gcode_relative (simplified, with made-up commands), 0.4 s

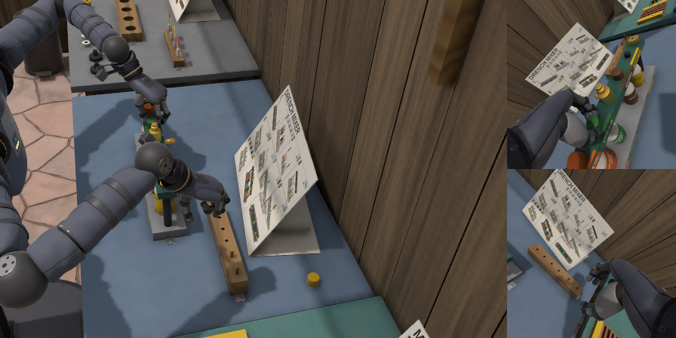R 511 -356 253, 0 0 -100, 98 18 0, 41, tips 15 19 125, 24 74 125, 6 75 126, -10 40 66, -22 39 60. L 472 111 182, 1 -5 -100, -77 63 -4, 20, tips 14 -27 124, 24 -62 125, 6 -63 124, -10 -43 56, -22 -42 51. Base. Camera 315 -1221 1129, 26 72 -64, 96 -29 5

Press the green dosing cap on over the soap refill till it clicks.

T2 G91 G1 X0.2 Y0.0 Z9.5 A0.0 B0.0 C0.0 S5.2
